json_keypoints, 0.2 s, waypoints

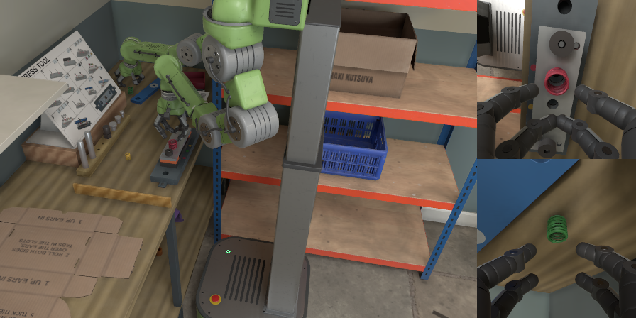R 684 -491 58, 34 -45 -82, 81 59 0, 40, tips 18 -28 147, 18 28 146, -18 29 147, -18 -29 147. L 338 -61 116, 1 -2 -100, 99 11 1, 37, tips 18 26 146, 18 -26 147, -18 -5 146, -18 7 146. Base. Camera -97 1131 985, 13 -78 -62, -98 -19 3
{"right": {"points": [643.5, -436.8, 156.6, 659.5, -509.2, 57.4, 708.2, -473.4, 57.7], "thumb": [18.4, -28.2, 146.7], "index": [18.4, 28.3, 146.4], "middle": [-18.4, 28.6, 146.6], "ring": [-18.4, -28.7, 146.6]}, "left": {"points": [336.7, -58.4, 236.2, 366.0, -57.5, 116.5, 309.8, -63.7, 116.0], "thumb": [18.4, 26.1, 146.1], "index": [18.4, -26.4, 146.5], "middle": [-18.4, -4.6, 145.8], "ring": [-18.4, 6.6, 145.8]}, "base": [0.0, 0.0, 0.000]}

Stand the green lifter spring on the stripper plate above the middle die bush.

{"right": {"points": [643.6, -437.0, 156.7, 659.6, -509.3, 57.6, 708.3, -473.6, 57.8], "thumb": [18.4, -28.6, 146.7], "index": [18.4, 28.3, 146.8], "middle": [-18.4, 28.3, 146.5], "ring": [-18.4, -28.5, 146.5]}, "left": {"points": [337.0, -58.3, 237.3, 366.2, -57.1, 117.5, 310.1, -63.3, 117.1], "thumb": [18.4, 25.9, 145.9], "index": [18.4, -26.4, 146.2], "middle": [-18.4, 7.0, 140.1], "ring": [-18.4, -4.8, 140.2]}}
